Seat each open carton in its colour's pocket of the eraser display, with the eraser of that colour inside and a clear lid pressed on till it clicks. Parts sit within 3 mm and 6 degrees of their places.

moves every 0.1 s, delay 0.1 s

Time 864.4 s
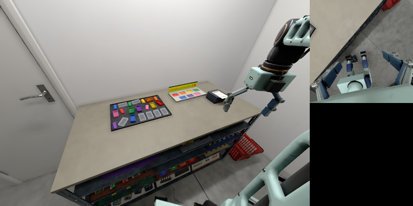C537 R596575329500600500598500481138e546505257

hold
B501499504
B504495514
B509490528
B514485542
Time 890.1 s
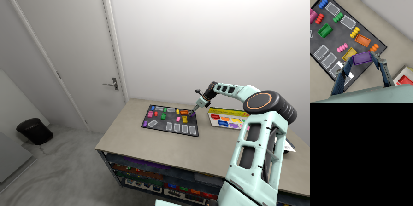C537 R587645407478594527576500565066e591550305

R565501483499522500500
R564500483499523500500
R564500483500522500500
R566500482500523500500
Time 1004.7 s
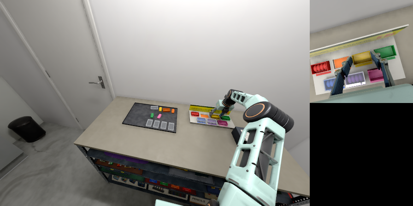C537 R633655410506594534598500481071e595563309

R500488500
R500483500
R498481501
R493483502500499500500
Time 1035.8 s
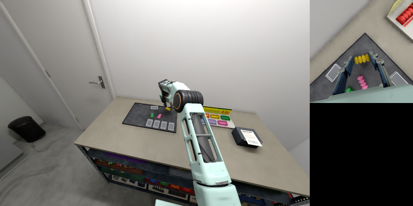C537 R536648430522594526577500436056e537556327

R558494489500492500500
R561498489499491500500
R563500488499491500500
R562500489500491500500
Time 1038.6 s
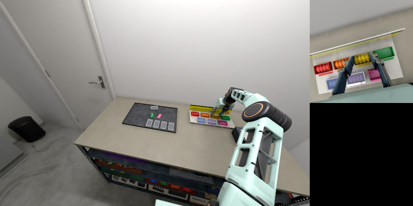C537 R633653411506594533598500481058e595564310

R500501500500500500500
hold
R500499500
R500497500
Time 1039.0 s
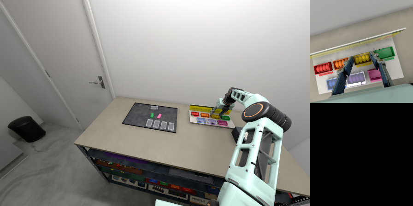C537 R633653411506594533598500481061e595564310

R499495500
R497492501500499500500
R492489501500497500507
R481489501500493500500
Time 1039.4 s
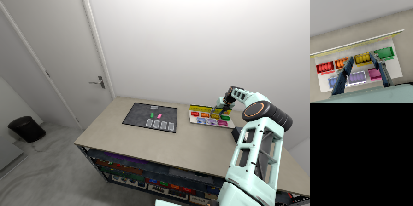C537 R631650411506594533598500483061e594562309

R468490501501489500500e499483492
R454493502501484500500e498482492
R444496503501481500500e495483494
R438499504501479500500
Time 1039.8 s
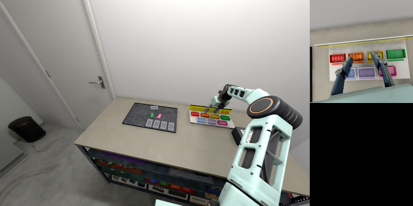C537 R613646412498594535600500504068e592554307

R434500504501477501500
R436499503502477501500
R436500503502478501500
R435499503501478501500
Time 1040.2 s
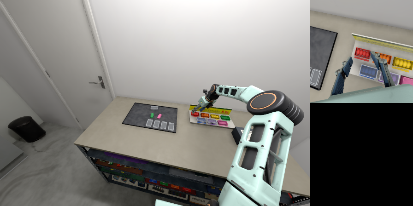C537 R585646414486593535593500537068e589551307

R435500503501477501500
R435500503501477501500
R436500503501478502500e491511513
R435500503501478502500e489514516
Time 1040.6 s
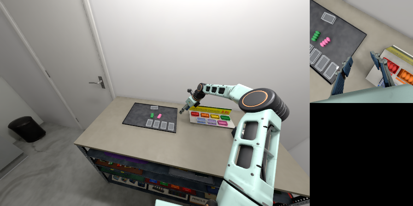C537 R557646415474592530575500566068e584553312

R435500503501478502500e485515519
R434499503501477501500e481516520
R434500503501477501500e476518522
R435501503501478502500
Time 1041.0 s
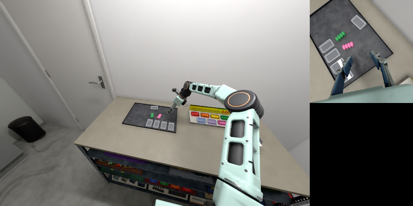C537 R529646417464591520549500587068e576559320

R436501503501478502500
R441503503501479502500
R446506502500481502500
R460509502500487501500
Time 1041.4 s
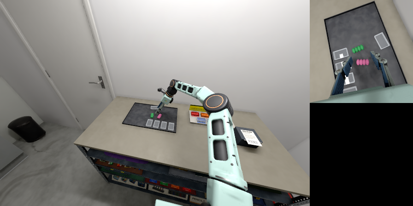C537 R503647418457590508519501598068e560569330

R472509502501491501500
R487506501501495500500
R495505500
hold
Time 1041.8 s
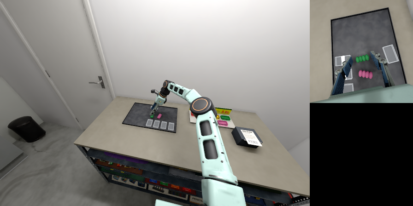C537 R495650418456590504510500599068e553574332

hold
hold
hold
R500508500
R499516499
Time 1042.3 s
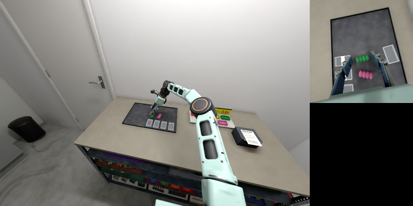C537 R495651418456590505510500599068e554575333

R499519499500501501500
R500515500
R501510500500500500500
R500507500500500499485
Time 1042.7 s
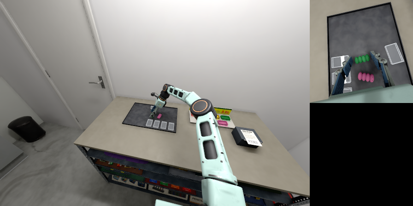C537 R495658418456589505511500599068e554578333

hold
R499501500500500500500
R500499500
hold
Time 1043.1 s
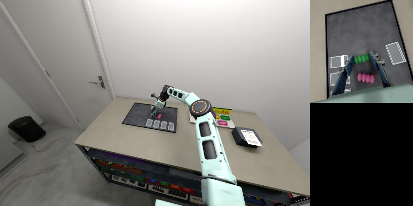C537 R495659418456590505511500599057e554578333

hold
hold
R500496500
R500491500
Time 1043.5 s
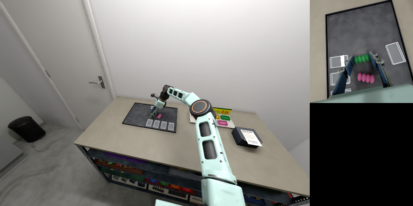C537 R495658418456590505511500599056e554577333

R501485500
R504481500500501500500
R514479499500504500500
R526480498500508500500
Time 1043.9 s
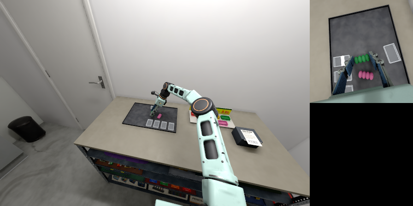C537 R497651417456590506514500599056e557572331

R541484497500512500500e535479485
R553489497500516500500
R562495496499518501500
R566498495499519501500
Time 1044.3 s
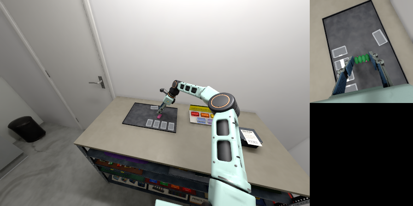C537 R518646416458590516535500594056e573563323

R569501496499520500500
R569500496499520500500
R568500495499520500500
R568500495500521499500e525489477
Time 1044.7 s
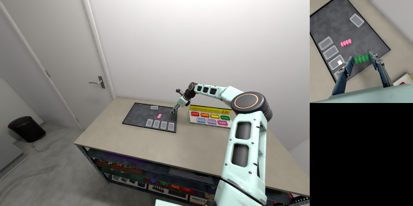C537 R548646414464590527562501579056e586556313

R568501495500521499500e522492479
R569501496499520500500
R568501496499520500500
R568500496500521499500
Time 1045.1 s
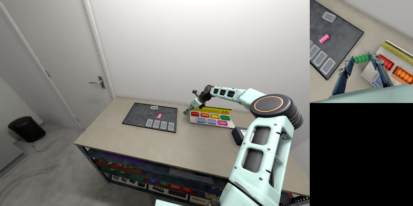C537 R578647412474590536583502556056e594554304

R569500495500521499500
R569500495500521500500
R568500496500520500500
R569500496500520499500
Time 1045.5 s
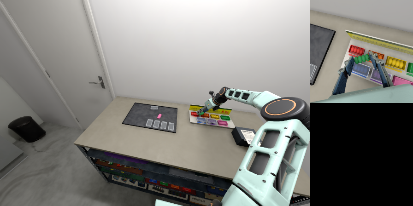C537 R608647410487590542596501528056e599554300

R569500495500521499500
R567501495500521500500
R564502496500519500500e509520503
R559504496500518499500
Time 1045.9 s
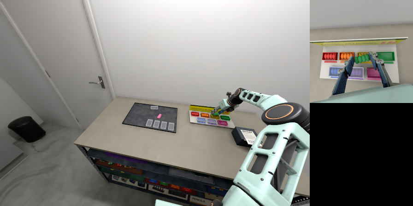C537 R637647408499590543600502498056e602561300

R548506497500515499500
R534507498500510499500
R520509499500506499500
R509508500
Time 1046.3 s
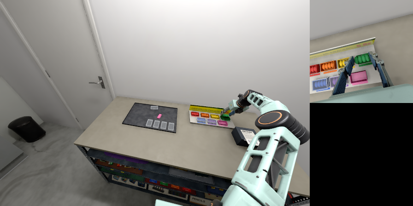C537 R653650407507590543598501481056e604569303

R502506500500501500500
R500504500
R500502500
hold
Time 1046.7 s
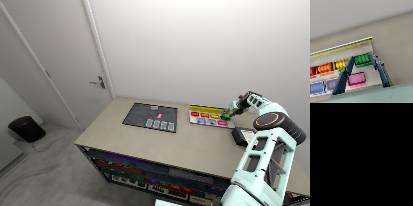C537 R653652407507590542598501481056e604570304

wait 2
R501500500
R501501500
R501502500
hold
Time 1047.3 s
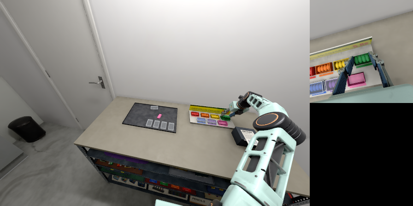C537 R654652407507590542598501481056e604571304

R500501500
R500501500500500500505
R500500500
hold
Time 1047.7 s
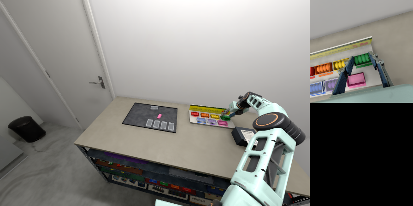C537 R654653407507590542598501481061e604571304

hold
hold
R500498500
R499495500
R497491500
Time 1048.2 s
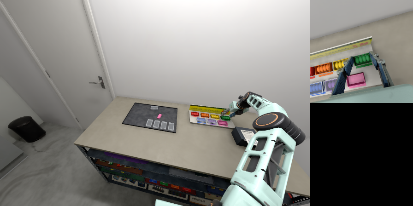C537 R654652407507590542598501481061e604570303

R492490500500498500507
R480489501500495500500
R467491502499491500500
R452493504499488500500
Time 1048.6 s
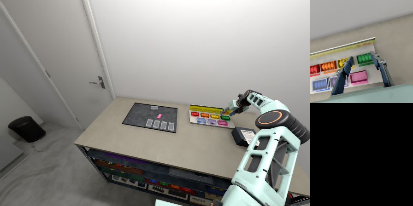C537 R648648407505590543599501486068e602563302

R441497504499485500500
R434499504499483500500
R432500504498482500500e490485499
R432501504498482500500e490489502
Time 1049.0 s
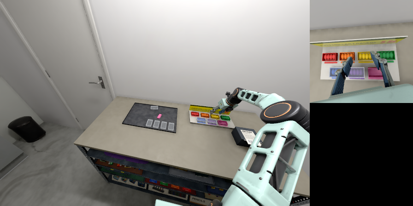C537 R622647409496591542600500508068e598554301

R432500504498482500500e488491505
R432500504499482500500e488493508
R433500505499483500500
R433500504498483500500
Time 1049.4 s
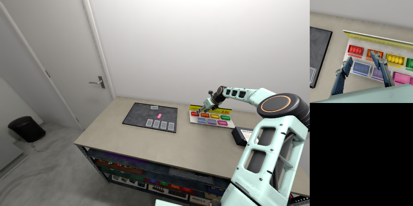C537 R593647411486592537594500534068e592550303

R433501504498482500500
R434501504499482499500
R433500504499483499500
R431499504499483500500
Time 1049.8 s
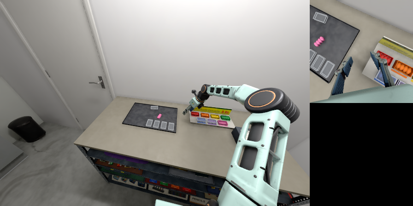C537 R564647412479593531582500558068e583549310

R433500504499483500500e480509518
R433501504499482499500
R435502504499483499500
R438504504500484499500
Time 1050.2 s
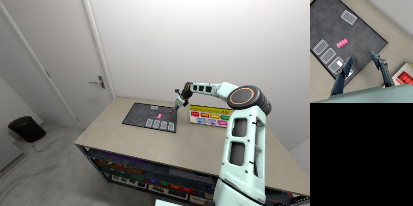C537 R534647414473594523564500577068e572553319

R446508503500486499500
R459510502500489500500
R472510502500493500500
R487507501500496500500
